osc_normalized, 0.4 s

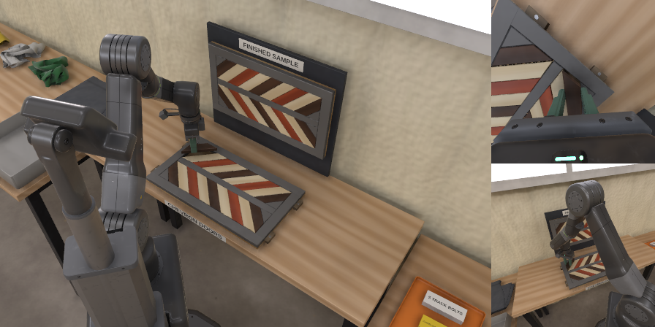R 495 -234 54, 0 0 -100, 100 -7 0, 30. Base. Camera -690 -170 1124, 70 -15 -70, -21 -98 -1

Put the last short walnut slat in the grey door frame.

[0.000, 0.000, -0.027, 0.000, 0.000, 0.000, 0.63, 0.000, 0.000, 0.000]
